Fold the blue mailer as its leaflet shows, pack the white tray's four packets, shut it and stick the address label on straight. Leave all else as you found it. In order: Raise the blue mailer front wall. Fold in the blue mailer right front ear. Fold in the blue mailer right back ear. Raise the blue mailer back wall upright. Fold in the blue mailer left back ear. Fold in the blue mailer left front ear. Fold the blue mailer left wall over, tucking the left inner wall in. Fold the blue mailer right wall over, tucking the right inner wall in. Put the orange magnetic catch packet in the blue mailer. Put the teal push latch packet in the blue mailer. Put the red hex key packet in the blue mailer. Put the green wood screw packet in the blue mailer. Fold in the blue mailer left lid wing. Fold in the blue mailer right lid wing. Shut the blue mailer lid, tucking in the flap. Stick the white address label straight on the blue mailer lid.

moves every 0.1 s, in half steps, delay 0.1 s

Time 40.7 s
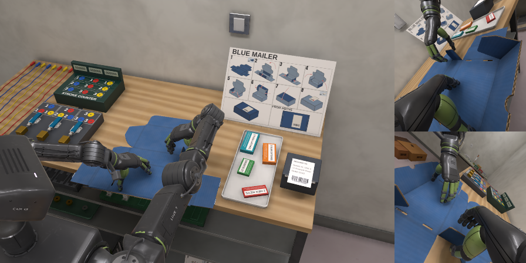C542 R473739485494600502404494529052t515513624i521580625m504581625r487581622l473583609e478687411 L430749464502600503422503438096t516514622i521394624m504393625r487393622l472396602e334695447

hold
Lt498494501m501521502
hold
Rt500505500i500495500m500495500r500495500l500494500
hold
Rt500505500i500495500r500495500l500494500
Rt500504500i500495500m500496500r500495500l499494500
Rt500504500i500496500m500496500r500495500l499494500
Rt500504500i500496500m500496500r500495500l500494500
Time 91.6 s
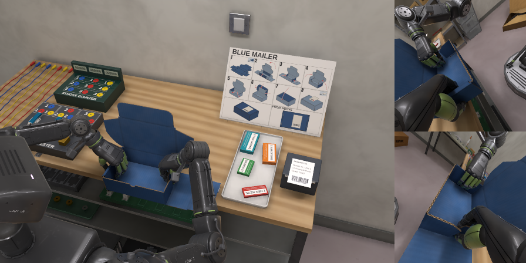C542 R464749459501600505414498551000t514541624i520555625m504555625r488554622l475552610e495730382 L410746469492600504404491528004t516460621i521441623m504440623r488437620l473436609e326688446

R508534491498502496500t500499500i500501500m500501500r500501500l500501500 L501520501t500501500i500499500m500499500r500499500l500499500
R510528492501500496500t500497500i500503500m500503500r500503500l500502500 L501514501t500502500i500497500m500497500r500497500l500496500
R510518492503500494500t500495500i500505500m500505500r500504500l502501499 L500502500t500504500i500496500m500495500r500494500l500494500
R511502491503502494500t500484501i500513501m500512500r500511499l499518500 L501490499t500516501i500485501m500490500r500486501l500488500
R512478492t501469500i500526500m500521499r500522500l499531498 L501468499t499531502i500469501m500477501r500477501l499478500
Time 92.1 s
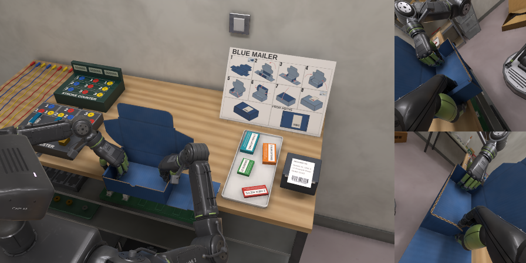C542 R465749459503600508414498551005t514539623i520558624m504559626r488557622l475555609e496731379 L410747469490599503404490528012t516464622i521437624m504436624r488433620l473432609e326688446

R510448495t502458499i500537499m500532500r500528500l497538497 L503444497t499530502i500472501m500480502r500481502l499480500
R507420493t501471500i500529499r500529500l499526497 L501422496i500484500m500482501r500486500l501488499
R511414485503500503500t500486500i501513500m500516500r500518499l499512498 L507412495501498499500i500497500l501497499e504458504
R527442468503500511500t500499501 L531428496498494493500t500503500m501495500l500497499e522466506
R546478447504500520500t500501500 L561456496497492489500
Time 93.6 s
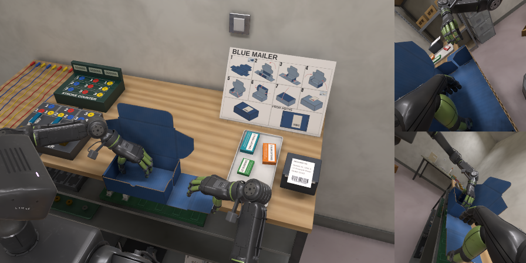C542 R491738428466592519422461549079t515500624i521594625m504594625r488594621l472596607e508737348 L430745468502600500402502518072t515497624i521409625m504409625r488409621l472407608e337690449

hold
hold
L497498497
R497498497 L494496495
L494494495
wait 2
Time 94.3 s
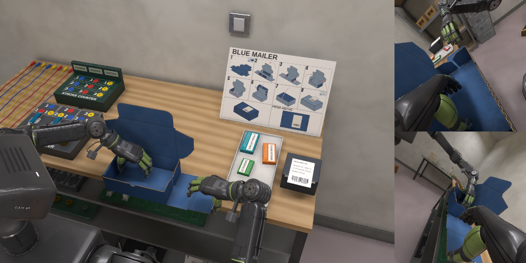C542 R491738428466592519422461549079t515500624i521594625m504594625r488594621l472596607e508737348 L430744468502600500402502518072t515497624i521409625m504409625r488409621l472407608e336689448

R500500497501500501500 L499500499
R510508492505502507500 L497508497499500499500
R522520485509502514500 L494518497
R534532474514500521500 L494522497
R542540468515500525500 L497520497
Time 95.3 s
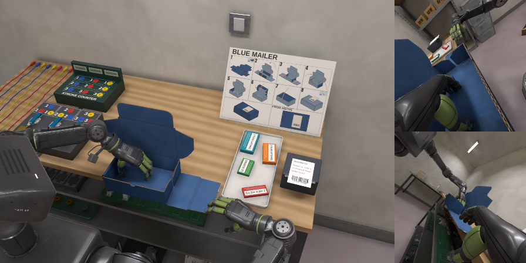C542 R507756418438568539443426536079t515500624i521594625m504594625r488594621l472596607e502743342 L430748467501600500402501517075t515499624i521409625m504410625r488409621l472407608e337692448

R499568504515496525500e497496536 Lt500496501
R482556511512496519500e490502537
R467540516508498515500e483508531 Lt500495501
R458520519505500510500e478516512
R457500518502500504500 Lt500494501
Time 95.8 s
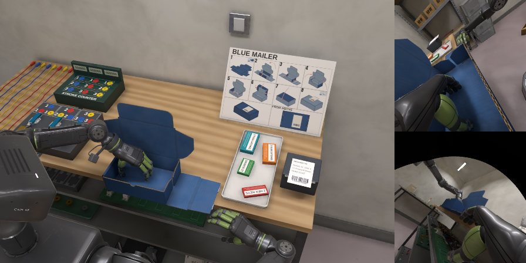C542 R502768420426551544456414527079t515500624i521594625m504594625r488594621l472595607e498744349 L430748468501600500402501517075t515499624i521409625m504410625r488409621l472407608e337691448

R467478513499502501500 Lm499499500
R479460508496506499500
R489446506494506497500 Lt500493500
R492440509496506496500m501501500 Lt500493501m499499501
R494438519497504494500
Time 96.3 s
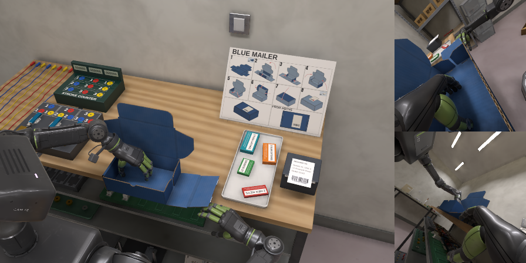C542 R496757424428553545457415530079t515500624i521594625m504593625r488594621l472595607e495748343 L430748467501600500402501517075t515499624i521409625m504409625r488409621l472407608e337691448

R494438527497502492500
R492438536497500492500 Lt500493500
R485440540497500492500 L493526499t500492500
R474446541497498492500m499501499 Lt500495500i500502500m500501500
R465450538497498492500 Lt500491501i500504501m500502500
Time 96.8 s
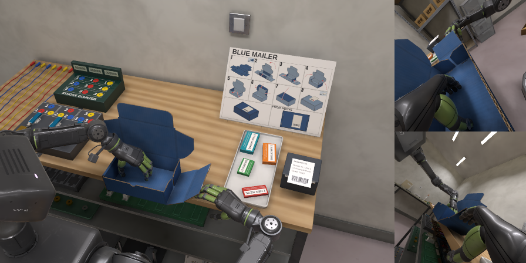C542 R493742433433560544450420533079t515500624i521594625m505593625r488594621l472595607e497745348 L430748467501600500402501518074t515498624i521410625m504409625r488409621l472407608e337691448

R458454537494498492500 Lt500493501i500503501
R454460536495498493500m500502500 Lt500494501i500501500
R449468532497498494500 Lt500495501i500499500m500501500
R448476528497498494500i500502500m500500501
R449482526497498494500 Lt500496500
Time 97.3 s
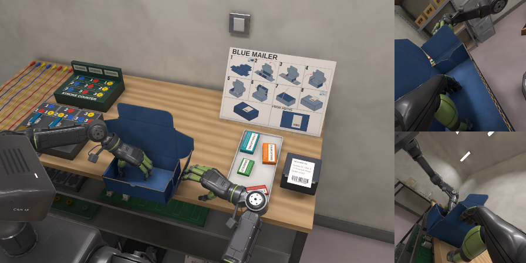C542 R482733441435565540445424535079t515500624i521592625m504595625r488594621l472596607e497744355 L430748467501600500402501517073t515499624i521412626m504410625r488409621l472407608e337691448

R450486525498498496500
R451492521498498496500i499502500 Lt500493501i500501500m500501500
R453496519497498494500 Lt500494501i500500499
R454504518497498494500 Lt500495501
R457512518495498493500i500503500 Lt500496500i500499500
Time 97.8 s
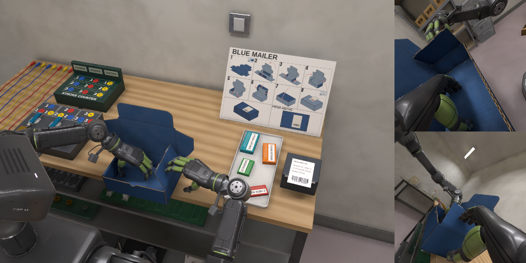C542 R469730447438569537441427535079t515500624i520593626m504594626r488594621l472596607e494744360 L430748468501600500402501517073t515499624i521412625m504410625r488409621l472407608e337691448

R461516516495500493500i501503500
R465520517495500493500 Lt500496500m500499500
R473524518495500490500 Lt500497501i500499500
R480524519495500490500i500499500
R485522516
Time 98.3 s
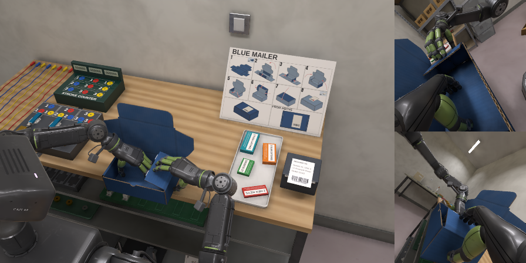C542 R460736452443575533435434538080t515500624i521595626m504595625r488594621l472596607e491745363 L430748468501600500402501517074t515499624i521410626m504409625r488409621l472407608e337691448

R489518512498500496500i500498500m500499500
R493510507t500505501i500499500r500496500l500496502
R496504504499500499500t501511501i500498500
hold
Rt500509501m500499500 Lt500496500
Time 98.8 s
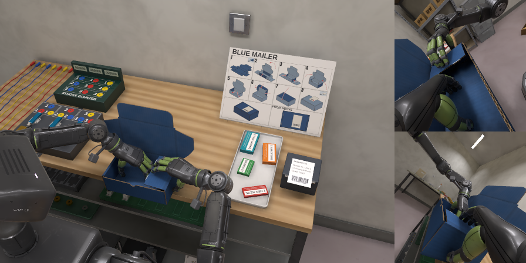C542 R460739453444577532434436539080t515499624i521594625m504594625r488591621l473592608e491744364 L430748468501600500402501517074t515499624i521411625m504410625r488409621l472407608e337691448

Rm500498500
Rt500506501
R494502503500500500500t500509501 Lt500497501
R496504504497498497500
R496504504497498494500
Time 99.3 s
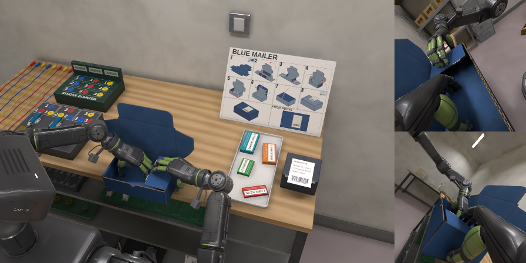C542 R460739453445578531433437539079t515500625i521594625m504594625r488590621l473592608e492744365 L430748468501600500402501517075t515499624i521410625m504409625r488409621l472407608e337691448

R494506503497498494500t500508501
R496506502497496494500i500498501
R496506502497496494500 Lt500496500
R496506502497496494500t499505500m500498500 Lt500495500m500501500
R496506502497496494500 Li500501500
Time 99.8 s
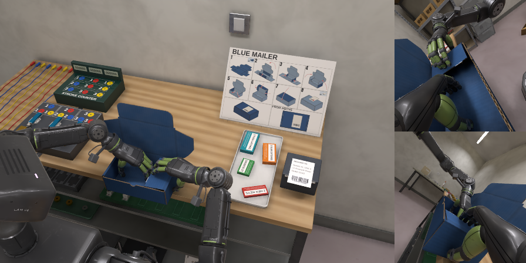C542 R460740453449581528429442539075t516503625i521593626m504593625r488590621l473592608e493742366 L430748468501600500402501517075t515499624i521410625m504409625r488409621l472407608e337691448

R496508502495498493500 Lt500496501
R496508502495498493500 Li500501500
R497506500497496494500t499505500i500497500m500497500r500498500l500498501 Lt500497501m500500501
R497506500497496494500 Li500499500
R497506500495496493500t500504500i500497500m500497500r500497500
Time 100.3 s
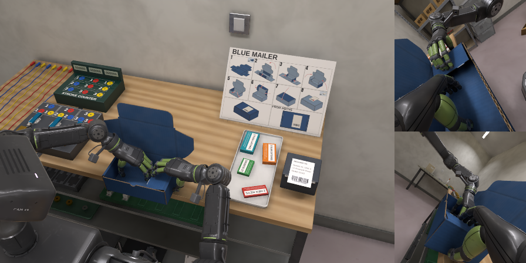C542 R460742453453585524424448539071t515505625i521592626m504592625r488590621l472591609e494740368 L430748468501600500402501517074t515499624i521410625m504410625r488409621l472407608e337691448

R499504499497496492500t500505500i500497500m500497500r500497500l500498500
R499504499498496493500i500497500m500497500l500498500
R499504499497498494500t500504500i500496500m500496500l500498500 Li500501500
R499506499495498493500t500504500i500496500l499500499 Lt500496500
R499506499495496490500t500504500i500496500m501496500l499501499
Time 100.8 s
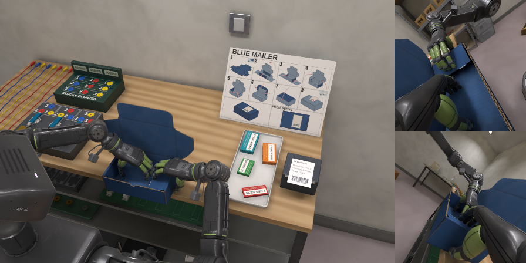C542 R460743452458589520420454538065t515509625i521589626m504589625r488587621l474584611e495739369 L430748468501600500402501517074t515499624i521410625m504410625r488409621l472407608e337691448

R500506497494496489500t500505500i500496500m501496500r500498500l499501498
R500506497494496489500i500496500m500496500r500499500l499501498
R501506499495494490500t501504500i500496500m500495500r500499500l499500498 Lt499497501
R501506499497496489500t501504500i500496500r500499500l499499499
R501504499495498490500t501504500i500495500m500495500l500498500 Li500499500
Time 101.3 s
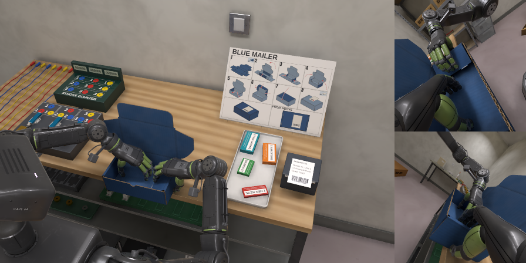C542 R461744452466593514415463537056t515513625i521585626m504585625r488586621l473583609e497736372 L430748468502600500402501517074t516499624i521410625m504409625r488409621l472407608e337691448

R500502497497498494500t500505500r500499500l500497500
Rt500505499i500496499r500499500l500497500
R500500500t500505499i500496499m501496499l500497500
Rt501505499i500496499r500499500l500497500 Li500501500
Ri500496500m500495500 Lt500496500
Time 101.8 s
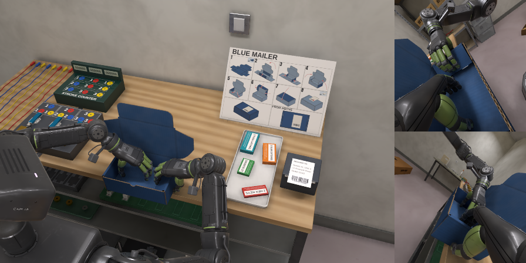C542 R461745451469594512413467536049t515518624i521581625m504582625r488584621l473579609e497736372 L430748468501600500402501517074t516499624i521410625m504410625r488409621l472407608e337691448

R500498500t501505500i500496500r500499500
R503498500498498496500l500499500
R504498498498498493500t501506500r500499500l500498500
R506498497498498493500t501507499i500495500m500495499r500499500 Lt499497501
R507498498497498494500t500507499i500494500m500494499l500498500
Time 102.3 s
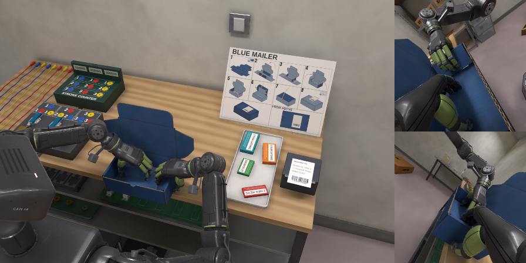C542 R462745451472595511412470536044t515521624i521579625m504580626r488583621l473576609e498734373 L430748468502600500402501517074t516499624i521410625m504409625r488409621l472407608e337691448

R507498498497498494500t500507499i500493500m501493499r500499500l500498500 Li500499500
R507498498498498493500t500507499i500492499m501493499r500498500l500497500
R507498498498498493500t500508498i500492499l500497500
R507498498498498493500t500508498i500492499m500494499r500498500l500496500
R507498498497498494500t501508498i500492499m500494499r500498500 Lt500496500i500501500
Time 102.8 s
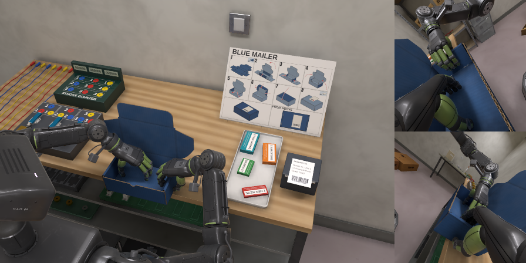C542 R464745451478597508409476534028t516530622i521573625m504574625r488581621l473573609e499732374 L430748468501600500402501517074t516499624i521410625m504409625r488409621l472407608e337691448

R506498497500498500500t501507498i500492498m500494499r500498500l500497500
R504498498505500510500t501507499i500491498m500494499r500498500l500497500
R504498498506500517500t500508498i500490498m500494499r500498500 Lt499497501
R506496497507500520500t501509498m500494499r500498500l500499500
R504496498505500518500t501511497i499490498m500493498r500497500
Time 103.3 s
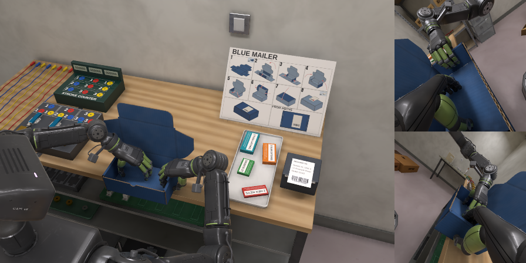C542 R465745450471595510411470533020t516535622i521569625m504570625r488578621l473570609e499734372 L430748468502600500402501517074t516499624i521410625m504409625r488409621l472407608e337691448

R504496498506500517500t501512496i499488497m500492497 Li500499500
R504496498508502518500t501513496i499487497m500491498r500497500
R504496498507502520500t501514495m500491497r500497500
R504496498506502514500t502516495i500486496m500491497r500497500 Lt499496500i500501500m500501500
Rt502517494i500485496m500490497r500497500 Lt500495500
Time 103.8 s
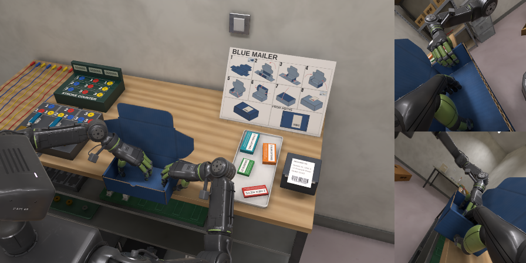C542 R465745450457589515417454531018t515536622i520568626m504569626r488574621l472572609e497737370 L430748468501600500402501517074t516499624i521410625m504409625r488409621l472407608e337691448

Rt502518493m501490496r500497499
Lt499496501
Rt503519493i500484495m501489496r500497500
R500494500498500493500t503520492i500483494 Lt499497501
R496494502492500479500t503521491i499482494m500488495 Li500499500
R493494502489502468500t502522491r500497499l501496500
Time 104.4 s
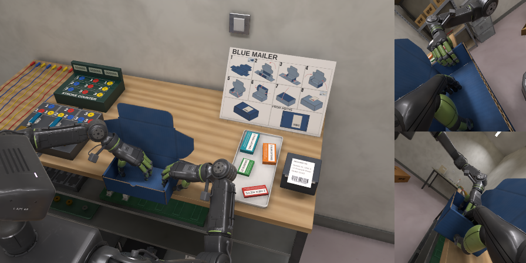C542 R465745450464592513413461532017t516536622i521568625m505568626r488570621l473571609e498735371 L430748468501600500402501517074t516499624i521411625m504409625r488409621l472407608e337691448

R493496502488502465500 Lt499497500
hold
R503498500500500503500t503524490m500490497r500499500l499499500
R504500498505500515500
R504500498506500517500
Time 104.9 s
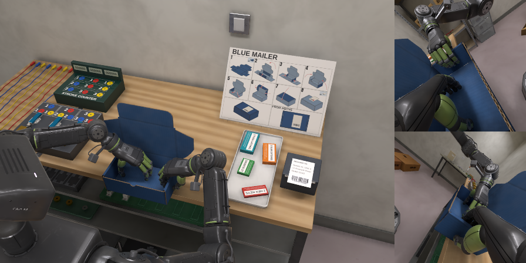C542 R465745450473596510410471533017t515534623i520566625m504567625r488569621l473568609e499733373 L430748468501600500402501517074t516499624i521410625m504409625r488409621l472407608e337691448

R504500498506502517500i500485495l500498500
R504500498507502520500
R506500500507500520500
R506498500508500518500
R503498500506502514500
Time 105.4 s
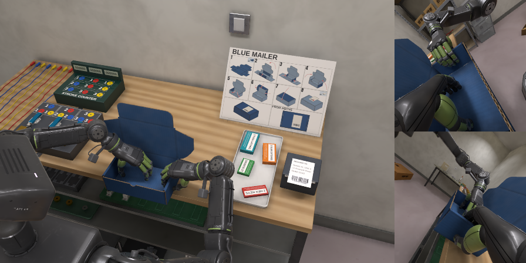C542 R465745450458590515416456530015t516536622i521566625m504567625r488569621l472570610e498736370 L430748468501600500402501517074t516499624i521410625m504409625r488409621l472407608e337691448

hold
Lt499498501
hold
hold
R496496502495502487500t502522491r500498500l501496499
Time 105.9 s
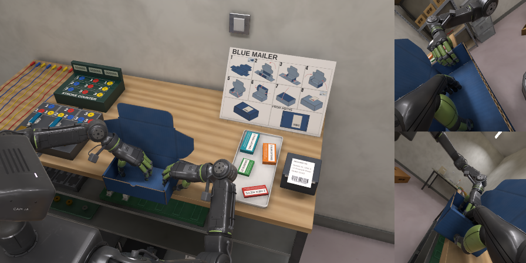C542 R465745450456589516417454530014t516536622i521565625m504566625r488569621l472570610e498737370 L430748468501600500402501517074t516499624i521410625m504410625r488409621l472407608e337691448

R493494502489502474500 Lt499496500
R492494503489502468500 Lt500494500i500501500
R493496502489502471500t503524490i500485496m501490496r500498500
R496498502495502487500
R500500500502500507500t502518493i500490498m500493498r500498500l499500500 Lt499496501
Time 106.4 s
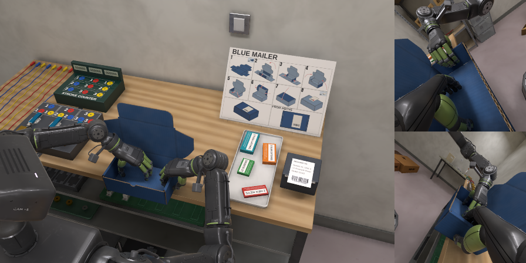C542 R465744450478597508409477534013t516535623i521564624m504564624r488567621l473567609e500732374 L430748468501600500402501517074t516499624i521411625m504409625r488409621l472407608e337691448

R503500497506500517500t501517494i499492498m500494499
R503500497508500518500 Lt499497501m500501500
R503500500506500517500t501519493i499490497m500493498 Li500499500
R503500500506500517500t502521491i499488496m500492497r500497499l501499500
R503500500506500517500t503524489i500486495m500491496 Lt499497500
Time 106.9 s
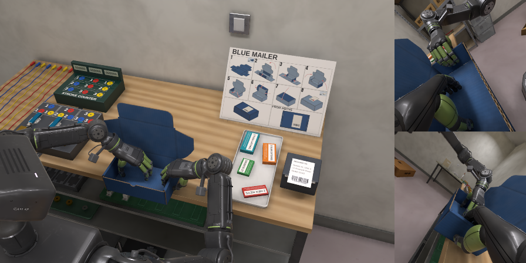C542 R465744450464593513413462532014t515536623i521564625m504565625r488567621l472568609e499735371 L430748468501600500402501517074t516499624i521410625m504410625r488409621l472407608e337691448

R503500500506502517500t503525489r500496499
R500498500503502511500
Rt502523490
hold
hold
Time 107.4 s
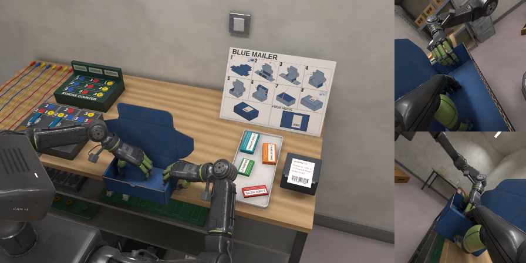C542 R465745450457589516417454530012t516537623i521563625m504564625r487566621l473570609e498737370 L430748468501600500402501517074t516499624i521410625m504409625r488409621l472407608e337691448

hold
hold
R497496503
hold
hold
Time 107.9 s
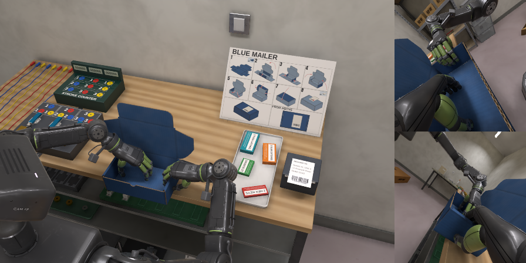C542 R465745450457589515417454531012t516537623i521563625m504564625r487565621l473570609e498736370 L430748468501600500402501517074t516499624i521410625m504409625r488409621l472407608e337691448

hold
R496500502500502497500
R496504502495502485500
R494508503490502472500
R496514502489502468500
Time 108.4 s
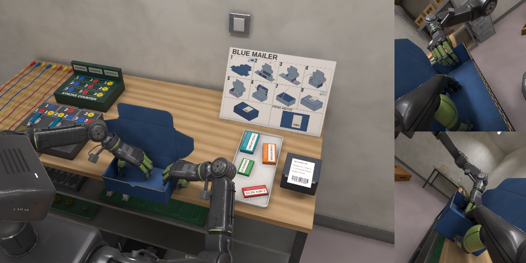C542 R465745450467594513412465532011t516537623i521562624m504563624r488565621l473568609e499734372 L430748468501600500402501517074t515499624i521410625m504409625r488409621l472407608e337691448

R499520501487502467500
R499526501486500465500t502524489i499487496m501492497r500497499l499499500
R501528501486500465500
R503532500486502465500
R507534498486502471500
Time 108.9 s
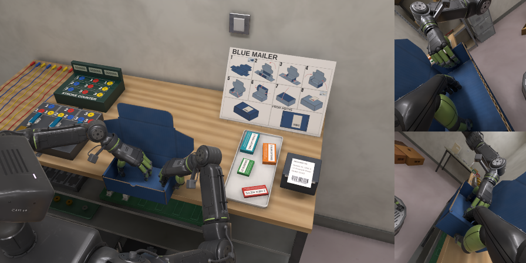C542 R465746450495600504406494534010t516538622i521563624m505564623r487564621l473567609e500728378 L430748467501600501402501517073t514498624i521410625m504409625r488409621l472407608e337691448

R510532498489502482500
R510532498
hold
hold
R511534497494500495500
R510536498490500491500
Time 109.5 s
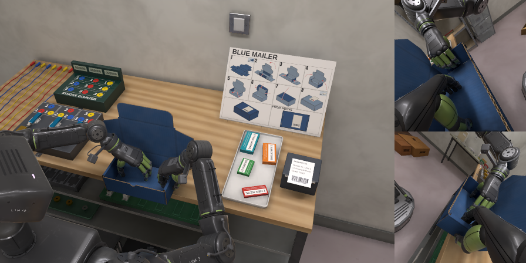C542 R465746450502600501406501534010t516538622i521563624m505563623r487564620l473567609e500727379 L429748467501600501402501517073t514497624i521410625m504410625r488409621l472407608e337691448

R510536498488502486500
R510538498488502486500
R510538498490500488500
hold
hold
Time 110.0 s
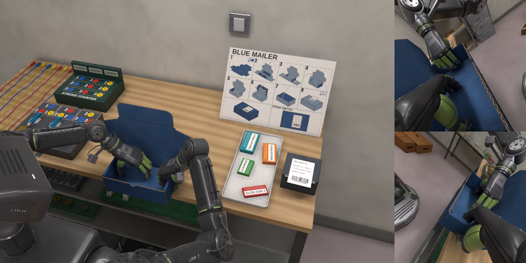C542 R466748450508600496406509534004t516542621i521561624m505561623r487563620l473567609e500726381 L430748467501600501402501517073t514498624i521410625m505410625r488409621l472407608e337691448

R506522497496502496500
hold
hold
R506520500 L496500499m499499500
R506518500 L496474499t501499501i500499500m499498500r500499500l500499500
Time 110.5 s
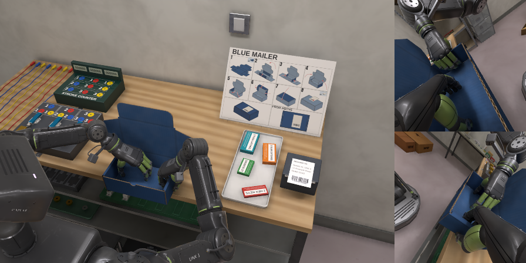C542 R466748450509599496407510534004t516542621i521561624m505561623r487563620l473567609e500726382 L429748467501600500402501518072t514497624i521410625m504410625r488409621l472407608e337691448

R506516497 L500436503t501501500i500498500e490468502
R506514497 L500410503t500502500m500498500r500498500l500499499
R506512497 L490410502499502499500r500499500
L475426504500504500500t500501500
L448452512500508503500
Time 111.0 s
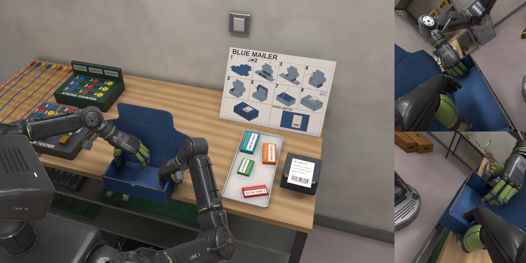C542 R466747450509599495406510534004t516542621i521561624m505562623r487563620l473567609e500725382 L427728468503600499402503519075t515498624i521408625m504408625r488407621l473410609e333682448

L423476519500512503500e454490491
L411490524500512503500e447494487
L409494523499512504500
R506512497t503520491i499487496m499493499l500499500 L423498519499512504500
L444498514500508503500
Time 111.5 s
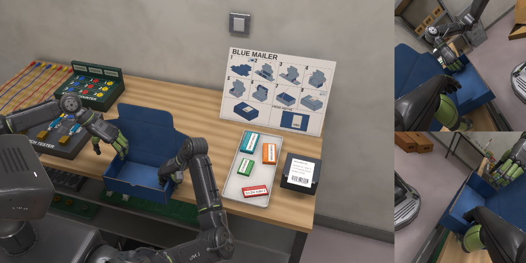C542 R466747450509599495407510534004t516542621i521561624m505562623r487563620l473567609e500725382 L406725474500600499404500529076t515499624i521408625m504408625r488407621l473410609e320682445

L471498506500504503500
hold
hold
hold
hold
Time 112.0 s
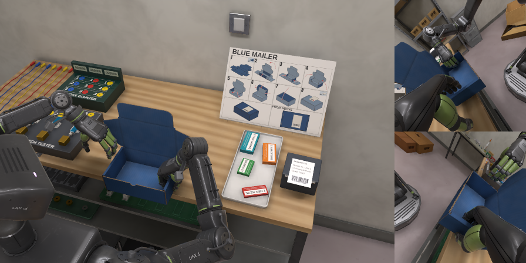C542 R466747450509599495406510534004t516542621i521561624m504561624r487563620l473566609e500725382 L400724475499600499405499532076t515498624i521408625m504408625r488407621l473410609e319682444

hold
L506500500
hold
hold
hold
B502499500
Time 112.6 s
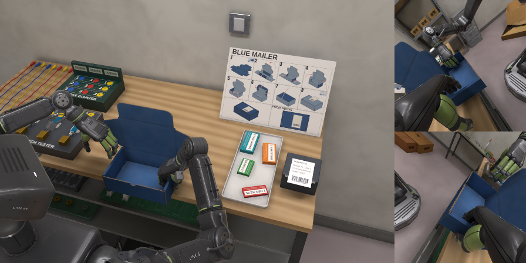C542 R466747450509599495406510534004t516542621i521561624m504561624r487563620l473566609e500725382 L401725475499600499405499532076t515498624i521408625m504408625r488407621l473410609e319682444

B510494500
Rm501492497r500499500l500499500 B521486500
Rt503521490i499486495m501491497 B532479500
B541474500
B547470500
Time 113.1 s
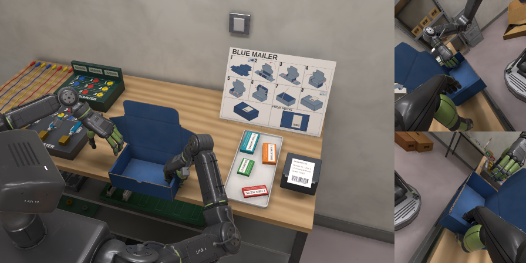C542 R478747459509599495406510534004t516542621i520561624m505561624r487562620l473565609e512725391 L413724484499600499405499532076t515499624i521408625m504408625r488407621l473410609e332682454

B550468500
B549469500
R504512498 B545472499
B538476499
B529481500
